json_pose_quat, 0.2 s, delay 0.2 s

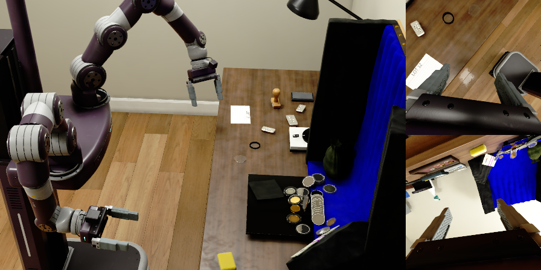R 307 -412 163, 99 -8 -8, 8 99 11, 94. L 458 314 130, 22 -37 -90, -87 -49 -1, 94. Camera 616 -1514 1285, -8 81 -58, 100 9 -1
{"right": {"position": [0.307, -0.412, 0.163], "rotation": [0.680, 0.067, 0.730, 0.010], "gripper": 0.094}, "left": {"position": [0.458, 0.314, 0.130], "rotation": [0.109, 0.842, -0.492, 0.194], "gripper": 0.094}}

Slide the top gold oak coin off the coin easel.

{"right": {"position": [0.308, -0.412, 0.146]}, "left": {"position": [0.458, 0.313, 0.113]}}
